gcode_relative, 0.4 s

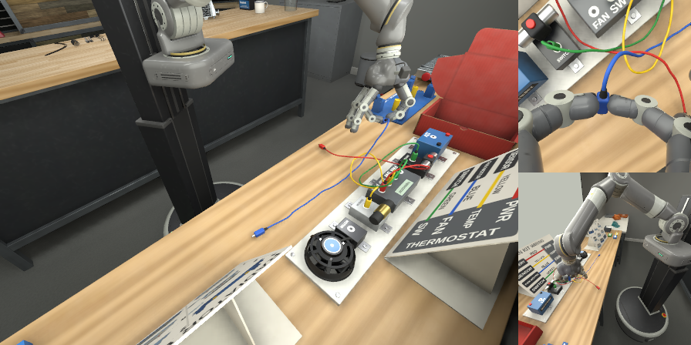R 695 -6 965, 17 -31 -94, -96 -28 -8, 7, tips 0 -18 157, 30 96 176, 0 13 160, -30 95 176. Base. Camera 544 -732 1356, -25 70 -67, 95 29 -5

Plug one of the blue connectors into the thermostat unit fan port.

G91 G1 X31.8 Y-59.6 Z39.8 A-15.0 B-4.2 C5.5 S0.0
M100 (ring) 0.0 -0.6 1.1
